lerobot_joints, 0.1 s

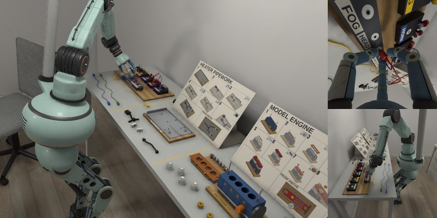R joints -50 41 101 -59 56 139, 407 282 61, 43 -46 -78, 56 -54 63, 22, tips 0 -18 146, 17 10 147, -17 10 147. Torso joints 258. Base. Camera -364 -1293 807, 48 73 -48, 86 -50 9
{"j1.pos": -50.1, "j2.pos": 41.4, "j3.pos": 100.9, "j4.pos": -58.7, "j5.pos": 56.4, "j6.pos": 139.0, "grip.pos": 16, "thumb_x.pos": 0.0, "thumb_y.pos": -18.2, "thumb_z.pos": 146.1, "index_x.pos": 17.3, "index_y.pos": 9.6, "index_z.pos": 146.7, "middle_x.pos": -16.8, "middle_y.pos": 9.7, "middle_z.pos": 146.8, "t1.pos": 257.6, "forward.pos": 0.0, "left.pos": 0.0, "turn_left.pos": 0.0}

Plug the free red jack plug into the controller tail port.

{"j1.pos": -45.7, "j2.pos": 36.4, "j3.pos": 102.0, "j4.pos": -48.2, "j5.pos": 49.0, "j6.pos": 126.7, "grip.pos": 15, "thumb_x.pos": 0.0, "thumb_y.pos": -19.0, "thumb_z.pos": 147.0, "index_x.pos": 16.5, "index_y.pos": 9.7, "index_z.pos": 146.7, "middle_x.pos": -16.6, "middle_y.pos": 9.5, "middle_z.pos": 146.8, "t1.pos": 257.6, "forward.pos": 0.0, "left.pos": 0.0, "turn_left.pos": 0.0}
